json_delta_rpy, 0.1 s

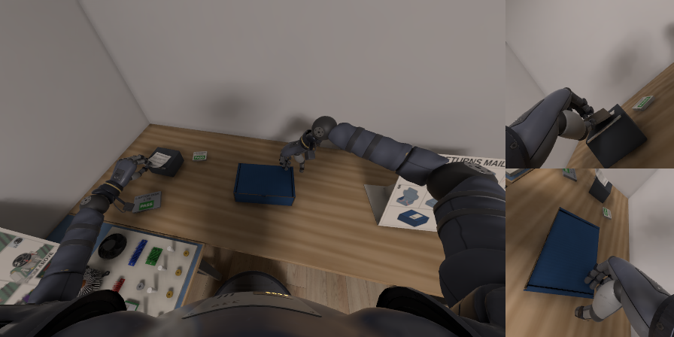R 551 -163 117, -9 -19 -98, 42 88 -21, 43, tips 15 5 125, 21 65 125, 4 61 125, -12 62 122, -27 63 110. L 577 437 110, 77 -19 -62, -56 27 -78, 0, tips 15 -43 122, 21 -54 125, 4 -55 124, -12 -52 122, -28 -53 109. Base. Head -1 52. Camera 126 -1 663, 61 -1 -79, -1 -100 0

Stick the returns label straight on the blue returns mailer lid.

{"right": {"grip": 0.30, "thumb": {"thumb_x": 0.0, "thumb_y": 4.0, "thumb_z": 0.5}}, "left": {"position": {"x": -6.7, "y": 1.2, "z": 20.3}}}
